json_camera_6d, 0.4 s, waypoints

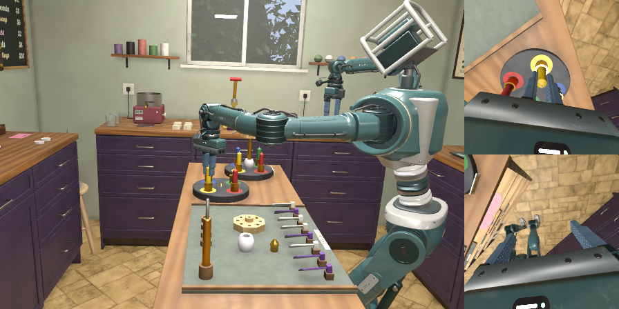R 445 -179 1733, -4 97 24, 58 -17 80, 110. L -82 60 1357, -5 97 24, -77 -19 61, 16. Base. Camera 1368, 4 -97 -24
{"right": {"position": [0.445, -0.179, 1.733], "rotation": [-0.813, -0.175, 0.555, 0.581, -0.174, 0.795], "gripper": 0.110}, "left": {"position": [-0.082, 0.060, 1.357], "rotation": [-0.636, 0.154, -0.756, -0.770, -0.188, 0.610], "gripper": 0.016}, "base": [0.000, 0.000, 0.000]}

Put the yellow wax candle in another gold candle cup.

{"right": {"position": [0.445, -0.179, 1.733], "rotation": [-0.813, -0.174, 0.556, 0.581, -0.174, 0.795], "gripper": 0.110}, "left": {"position": [-0.082, 0.077, 1.361], "rotation": [-0.637, 0.154, -0.756, -0.770, -0.186, 0.611], "gripper": 0.000}, "base": [0.000, 0.000, 0.000]}
